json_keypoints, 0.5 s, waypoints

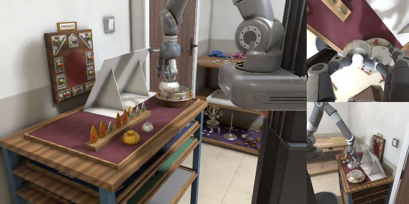R 326 -358 164, 0 -2 -100, 21 -98 2, 27, tips 0 -27 159, 30 95 176, 0 23 161, -30 96 175. Base. Camera 380 871 486, 2 -94 -34, -100 -2 0
{"arm": {"points": [325.1, -355.7, 284.2, 320.6, -335.6, 163.7, 330.5, -381.3, 164.8], "thumb": [0.0, -26.7, 159.0], "index": [30.3, 95.0, 175.9], "middle": [0.0, 23.3, 160.8], "ring": [-30.3, 95.8, 175.5]}, "base": [0.0, 0.0, 0.000]}

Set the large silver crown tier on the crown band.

{"arm": {"points": [294.9, -450.2, 295.7, 291.8, -437.4, 175.4, 298.8, -468.4, 176.1], "thumb": [0.0, -10.7, 149.9], "index": [30.3, 95.9, 175.7], "middle": [0.0, -1.6, 146.7], "ring": [-30.3, 94.8, 176.5]}}
